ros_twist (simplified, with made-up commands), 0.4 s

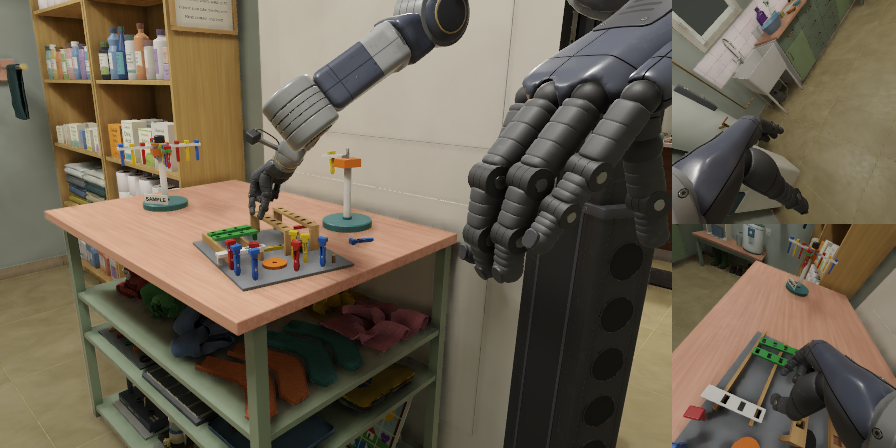R 362 -511 912, 26 9 -96, 28 -96 -1, 18, tips 14 24 124, 15 70 126, 7 44 74, -10 40 66, -22 39 60. L 284 406 1129, 0 0 -100, -100 0 0, 96, tips 15 12 123, 21 -106 124, 4 -106 125, -13 -107 122, -28 -104 102. Base. Camera 486 626 1215, -26 -92 -28, -96 27 0

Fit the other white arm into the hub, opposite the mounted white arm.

right_twist: {linear: {x: 0.113, y: 0.115, z: -0.091}, angular: {x: -0.04, y: 0.03, z: 0.03}}
right_gripper: {position: 0.017}
right_thumb: {thumb_x: 0.000, thumb_y: 0.000, thumb_z: 0.000}
right_index: {index_x: 0.000, index_y: 0.000, index_z: 0.000}
right_middle: {middle_x: 0.000, middle_y: 0.000, middle_z: 0.000}
right_ring: {ring_x: 0.000, ring_y: 0.000, ring_z: 0.000}
right_little: {little_x: 0.000, little_y: 0.000, little_z: 0.000}
left_twist: {linear: {x: 0.000, y: 0.001, z: 0.000}, angular: {x: 0.00, y: 0.00, z: 0.00}}
left_gripper: {position: 0.096}
left_thumb: {thumb_x: 0.000, thumb_y: 0.000, thumb_z: 0.000}
left_index: {index_x: 0.000, index_y: 0.000, index_z: 0.000}
left_middle: {middle_x: 0.000, middle_y: 0.000, middle_z: 0.000}
left_ring: {ring_x: 0.000, ring_y: 0.000, ring_z: 0.000}
left_little: {little_x: 0.000, little_y: 0.000, little_z: 0.000}
cmd_vel: {linear: {x: 0.000, y: 0.000}, angular: {z: 0.000}}
